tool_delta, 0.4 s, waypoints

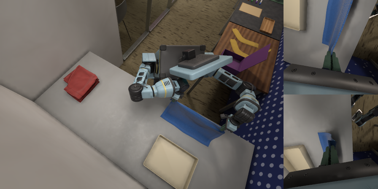R 290 931 393, -3 99 -14, 52 14 84, 4. L 620 927 171, -13 97 -21, 52 24 82, 3. Base. Camera 1907, 3 90 43, 100 -4 0

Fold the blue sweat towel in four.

R500500497500500500501 L500500498500500500501 B500500500
